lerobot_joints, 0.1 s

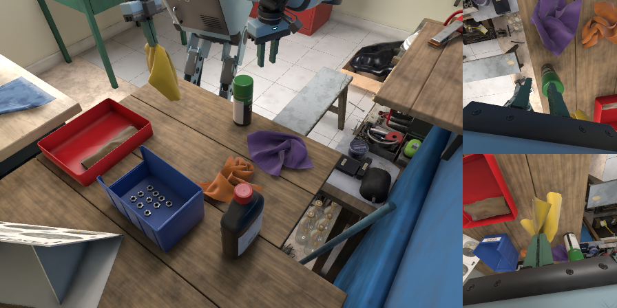R joints 126 3 -79 77 -90 86 -1, 530 96 263, 17 26 -95, -97 24 -10, 2. L joints 133 69 -88 94 97 -106 78, 483 450 255, 0 0 -100, 79 -61 0, 30. Torso joints 400. Base. Camera 1253 670 750, -60 -26 -75, -39 92 -1
{"right_j1.pos": 126.0, "right_j2.pos": 2.9, "right_j3.pos": -78.8, "right_j4.pos": 77.3, "right_j5.pos": -89.6, "right_j6.pos": 86.3, "right_j7.pos": -1.5, "right_grip.pos": 2, "left_j1.pos": 133.0, "left_j2.pos": 69.1, "left_j3.pos": -87.8, "left_j4.pos": 94.0, "left_j5.pos": 97.0, "left_j6.pos": -106.3, "left_j7.pos": 78.2, "left_grip.pos": 27, "t1.pos": 400.3, "forward.pos": 0.0, "left.pos": 0.0, "turn_left.pos": 0.0}

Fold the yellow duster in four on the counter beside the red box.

{"right_j1.pos": 126.0, "right_j2.pos": 2.9, "right_j3.pos": -78.8, "right_j4.pos": 77.2, "right_j5.pos": -89.5, "right_j6.pos": 86.3, "right_j7.pos": -1.5, "right_grip.pos": 0, "left_j1.pos": 133.0, "left_j2.pos": 69.1, "left_j3.pos": -87.8, "left_j4.pos": 94.1, "left_j5.pos": 97.0, "left_j6.pos": -106.3, "left_j7.pos": 78.2, "left_grip.pos": 27, "t1.pos": 400.3, "forward.pos": 0.1, "left.pos": -0.2, "turn_left.pos": 0.0}
